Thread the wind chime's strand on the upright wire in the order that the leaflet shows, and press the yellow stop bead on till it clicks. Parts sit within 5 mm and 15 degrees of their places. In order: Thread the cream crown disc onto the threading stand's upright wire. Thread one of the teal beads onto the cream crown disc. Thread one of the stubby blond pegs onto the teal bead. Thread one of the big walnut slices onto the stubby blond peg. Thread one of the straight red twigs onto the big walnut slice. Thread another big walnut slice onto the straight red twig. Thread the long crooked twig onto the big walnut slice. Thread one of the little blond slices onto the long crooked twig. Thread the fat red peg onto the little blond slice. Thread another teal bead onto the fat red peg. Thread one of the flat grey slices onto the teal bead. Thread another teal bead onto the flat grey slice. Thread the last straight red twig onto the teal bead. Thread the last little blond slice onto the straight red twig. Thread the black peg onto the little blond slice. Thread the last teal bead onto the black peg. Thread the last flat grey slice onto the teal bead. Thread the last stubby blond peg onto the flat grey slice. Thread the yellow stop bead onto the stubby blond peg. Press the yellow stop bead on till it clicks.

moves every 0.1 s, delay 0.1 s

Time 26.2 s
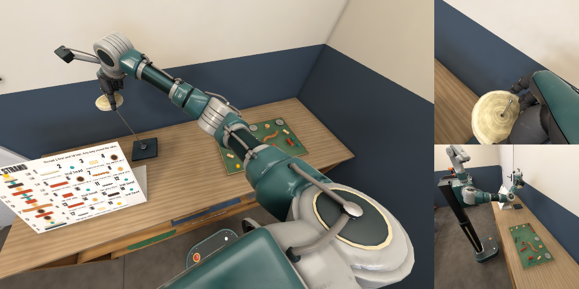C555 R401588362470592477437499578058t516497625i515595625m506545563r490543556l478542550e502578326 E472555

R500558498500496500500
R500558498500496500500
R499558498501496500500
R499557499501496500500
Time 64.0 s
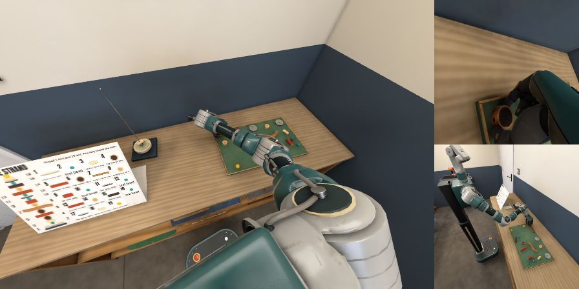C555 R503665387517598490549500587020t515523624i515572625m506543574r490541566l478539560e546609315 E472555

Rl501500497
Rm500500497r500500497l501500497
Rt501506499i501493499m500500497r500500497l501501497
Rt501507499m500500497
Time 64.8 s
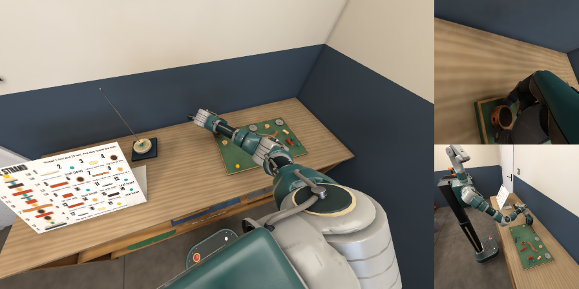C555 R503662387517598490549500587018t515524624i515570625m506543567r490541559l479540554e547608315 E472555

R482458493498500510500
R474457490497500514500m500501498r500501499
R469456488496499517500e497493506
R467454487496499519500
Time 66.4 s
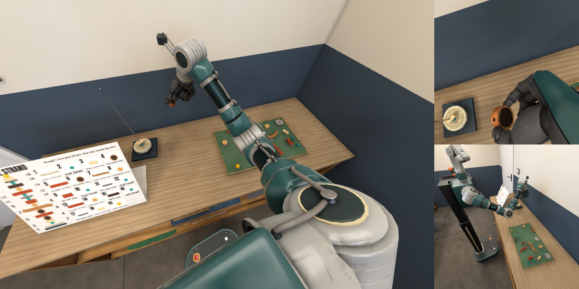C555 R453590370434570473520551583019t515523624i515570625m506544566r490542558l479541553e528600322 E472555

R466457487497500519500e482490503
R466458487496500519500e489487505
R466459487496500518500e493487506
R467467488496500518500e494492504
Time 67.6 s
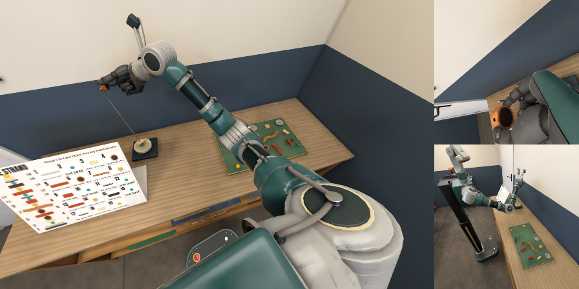C555 R412566357407515465481563576018t514524624i516570626m506544565r490542558l478541553e518596323 E472555

Ri500496499m500500501r500500501l501500501
Rt500504499m500500502r500499502l501500502
hold
Rm500500502
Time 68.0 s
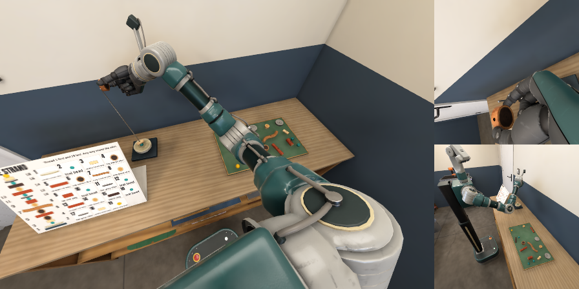C555 R412566357407515466482563576018t515524624i515571625m506544566r490542559l479541553e518596323 E472555

R499500498
R499501498
hold
hold
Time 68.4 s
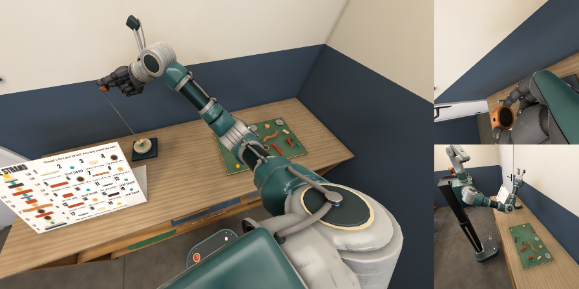C555 R412566357407515466482563576019t515524624i515570625m506544568r490541560l479541554e518597322 E472555

R500499498
hold
R493499502
R482498507499500501500e492486506
R475499510e493479510
R477502510e495479510
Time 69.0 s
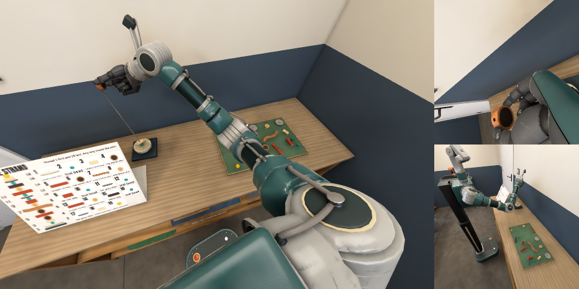C555 R407566359407514465481563575019t515524624i515570625m506544568r490541560l479541554e516595323 E472555

R485502507e496486506
R493500502e498492503
Rt501505499i501495499
R500500498500500500500
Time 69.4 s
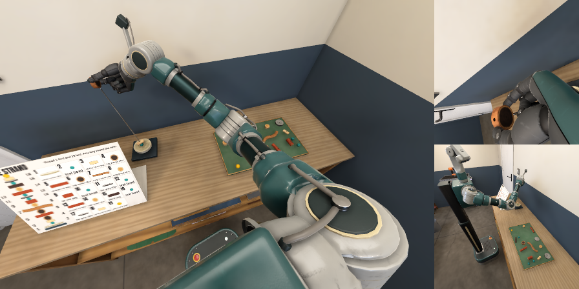C555 R402566362407513466481563575019t515524624i515570625m506544568r490541560l479541554e515589326 E472555

Ri500496499
R499501499501500500500
R499502499503500499500
R499504499504500498500t500504499
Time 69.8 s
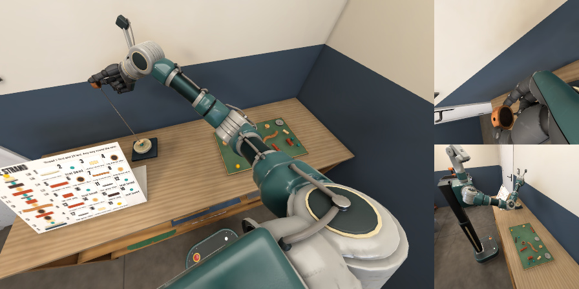C555 R402567362407514466481563575018t515524624i515571625m506544568r490541560l479541554e515589326 E472555

R499505499i501495499
R499506498
R500506498
R500505498
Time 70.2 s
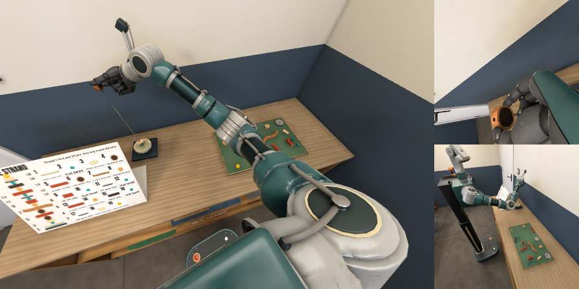C555 R402569362407516466482561577019t515524624i515570625m506544568r490541560l479541554e515589326 E472555

hold
hold
hold
R499513498500501500500
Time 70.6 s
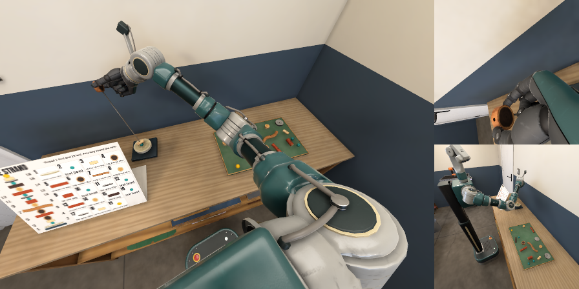C555 R402570362407516466482561577019t515524624i515570625m506544568r490541560l479541554e515590325 E472555

R499527498500502500500
R500543498500503500500
R500549498500504500500
R500556497500505500500
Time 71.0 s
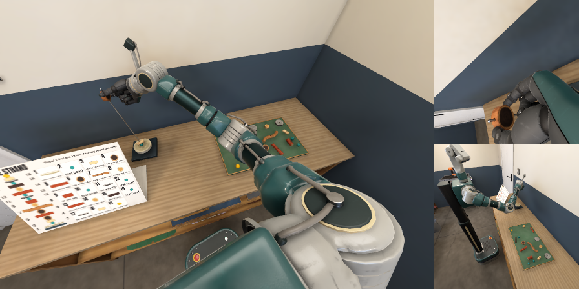C555 R402583362406516469485561578019t515524624i515570625m506544568r490541560l479541554e517595323 E472555

R499557497501505500500e508526484
R499559497501505500500e507524483
R500558498500505500500
R500558497500505500500
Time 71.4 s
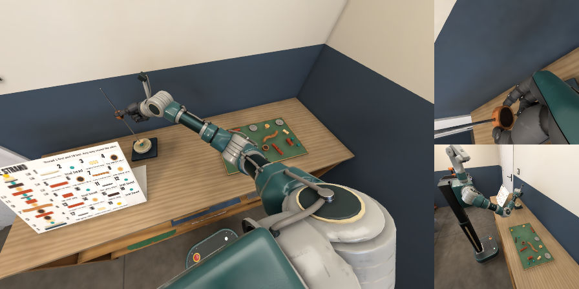C555 R401606362404516475490561579019t515524624i516570625m506544568r490541560l479541554e520606316 E472555

R500558498500505500500
R500557498500505500500
R500555498500505500500e496513485
R500547498500504500500
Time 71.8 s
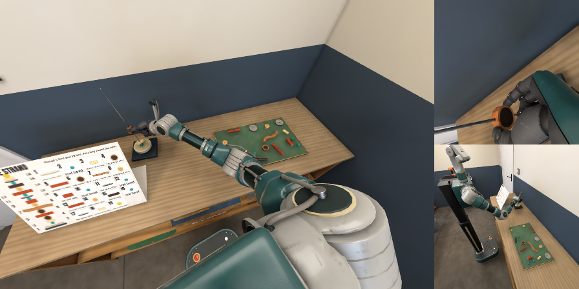C555 R401630363403516482495561579019t515524624i516570625m506544568r490541560l479541554e520615308 E472555

R500537498500503500500
R499523498500502500500
R500514498500502499500t500503500i500497500
R500506499t500501500i500499500
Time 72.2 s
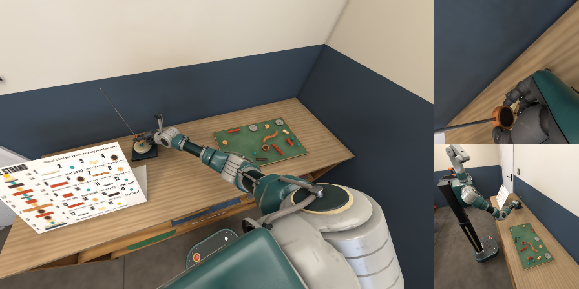C555 R401644363402515485498561579019t515524624i515570625m506544568r490541560l479541554e519618304 E472555

R500504499t500499500i500501500
R499501499t500499500
Rt500498500i500502500
Rt500497500i500502500
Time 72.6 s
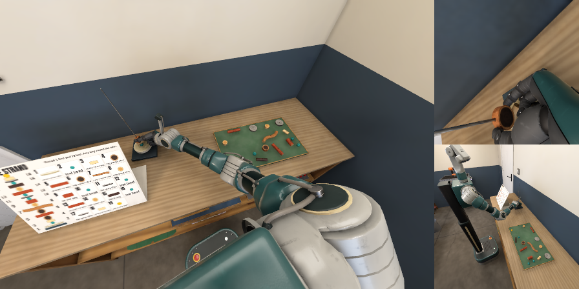C555 R401645363402516486499561579021t515522624i515572625m506544568r490541560l479541554e518618303 E472555

Rt500497500i500503500
Rt500497500m500499503r500500502l500499502
R502498499i500502500m500499505r500498503l500499504
R516493501r500498503l500499504
R533488503m500500503r500499503
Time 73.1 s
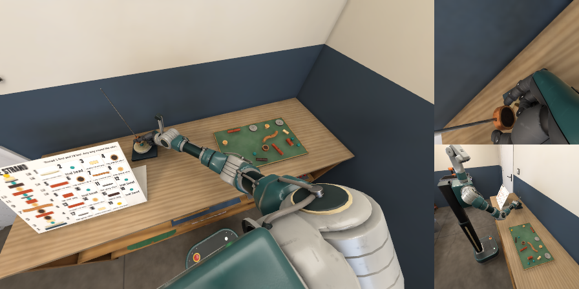C555 R402645363402516486499561579025t515519624i515575625m506543571r490541562l478540556e518618303 E472555

R548485502501501498500
R554485499501502496500t501503500i500498500m500500501r500501503l501500501e549504500
R555490496500504493500t501508500i500492500m500500501e548502498
R554496496500505490500t501501500i500499500
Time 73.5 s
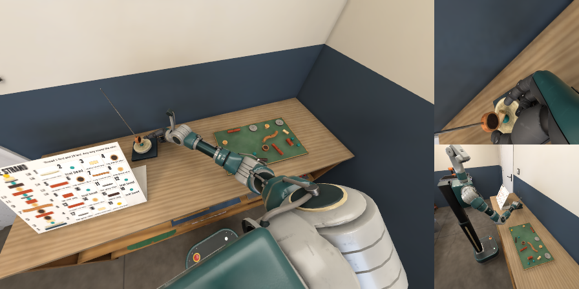C555 R419640364403519488502560580025t515519624i515575625m506543574r490540565l478539559e534621303 E472555

R554500495501505489500t500505499i500495499m500500499r500500498l500500499
R556501496501505489500t500502500i500497500m500501500r501500500l500499500
R558502496501506489500r501500500
R559502497501506488500t500502501i500497501m500500501r500500501l500500501e544490494
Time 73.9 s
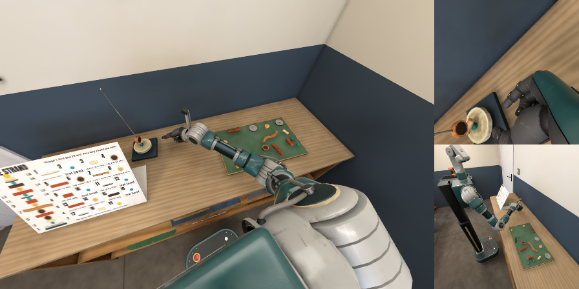C555 R441640363406533496517558579017t515525624i515569625m506543573r490540565l479539559e552621300 E472555

R558503496501506488500t500503500i500496500e544487495
R558502497501506489500t500504499i500496499m500500499r499500500l500501500e543484494
R558503496500506489500t499502500i499498500m500500501e542483492
R558502497501506489500t500502500i500497500m499500500e541479492
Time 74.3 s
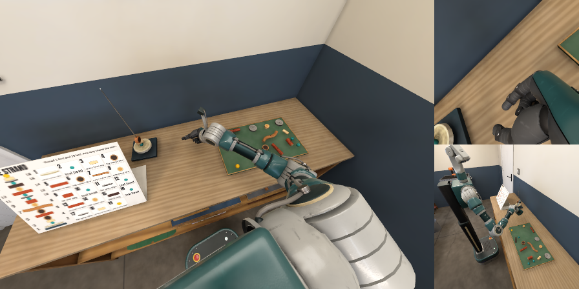C555 R465641362412548504533553578012t516528624i516565625m506543574r490540566l479539560e570617297 E472555

R557502496501506488500t500505499i500493499m500500498r500500497l500500498
R557502496501506488500t500500501i500501500m500501500r501500500l500499500
R557502497500506488500t500498500m500500501r500500501
R557503497500506489500i500504501
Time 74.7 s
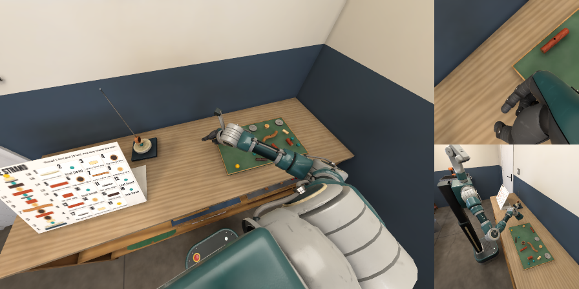C555 R489643361422561512548546575006t515531624i516561625m506544573r490540564l478539558e586608293 E472555

R557502497501506489500t500499500
R557502496501506488500e534460492
R557502497501506488500
R557502497501506488500
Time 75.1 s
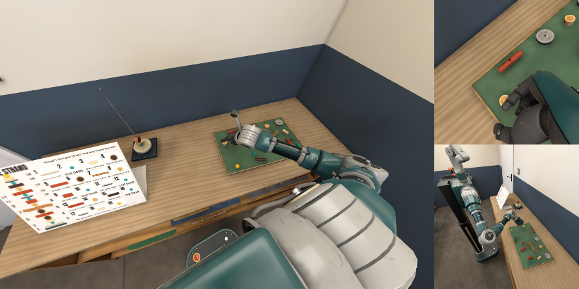C555 R513644361434572519560537571011t515528624i516565626m506544574r490540566l478539559e600595289 E472555

R557503497501506489500
R556502496500506489500e519442503
R550501497500505490500e510436513
R542501498501505491500e497424530
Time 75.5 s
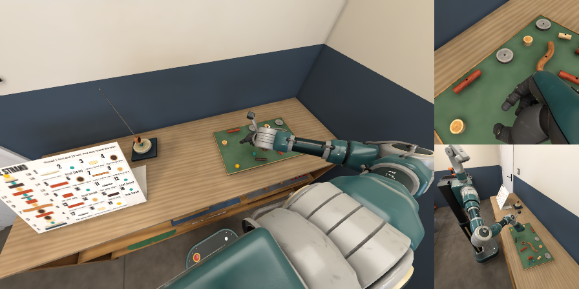C555 R537646360447581525571526565011t515529624i516565626m506544574r490540566l478539559e609574288 E472555

R538502498501504492500e483425537
R544501498500505490500e483437527
R553501497500506489500e491460509
R559501497501507488500e499478497
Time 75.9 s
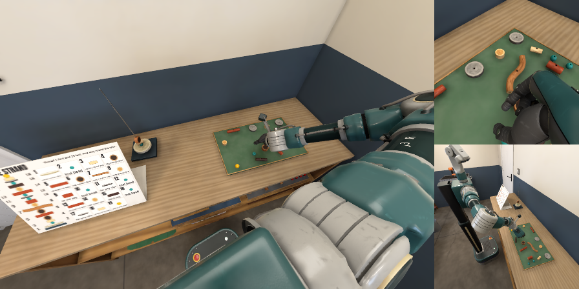C555 R554647360459587528578516561011t515529624i516565626m506544574r490540566l478539559e606546299 E472555

R558503496501506489500e504491491
R549512496501505490500e506504492
R537521497500504492500
R521529497500503495500
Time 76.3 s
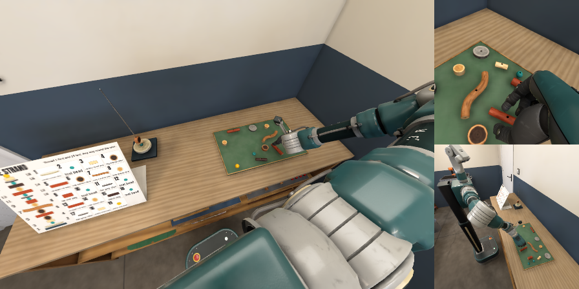C555 R578649360475591533584504554011t515529624i516565626m506544574r490540566l478539559e606540298 E472555

R508527499
R500518498
hold
hold
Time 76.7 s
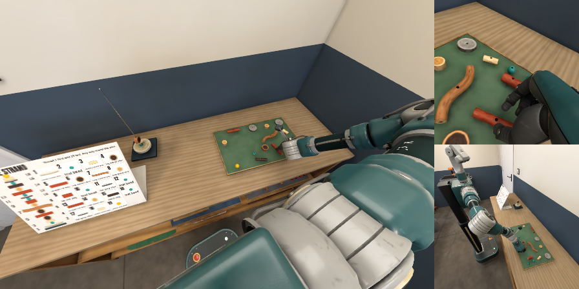C555 R583660359480592533585500552011t515529624i516565626m506544574r490540566l478539559e608551295 E472555

hold
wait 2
R500499500
hold
R499499500
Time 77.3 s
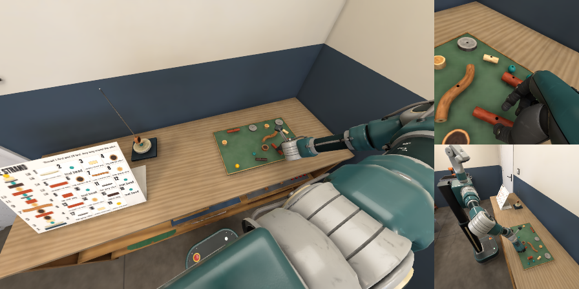C555 R584660359480592533585500552011t515529624i516565626m506544574r490540566l478539559e608551295 E472555

R499499500
hold
hold
R499500499
R499502500500501500500
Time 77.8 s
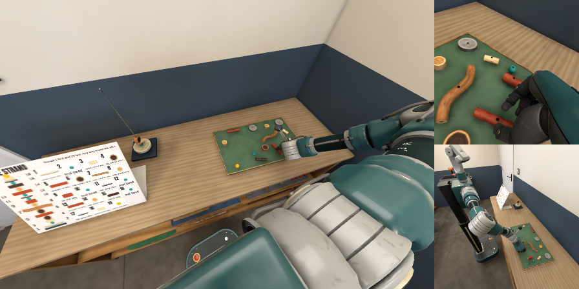C555 R583660359480592533585500552011t515529624i516565626m506544574r490540566l478539559e608551295 E472555

R498504501
R498505501500501500500
R498505501
R498505501
